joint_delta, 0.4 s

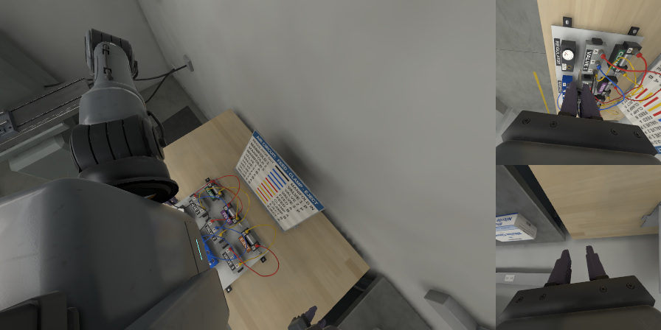R joints -49 22 -5 130 7 -38 4, 299 -276 216, 68 1 -73, -18 97 -16, 31. L joints -11 83 -115 127 46 -13 -16, -69 298 201, 17 -34 -93, 97 21 11, 12. Torso joints 737. Base. Head 68 69. Camera 181 52 965, 14 34 -93, 93 -37 0

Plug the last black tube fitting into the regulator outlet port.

L524409535382399609631488 B500500500 E500500
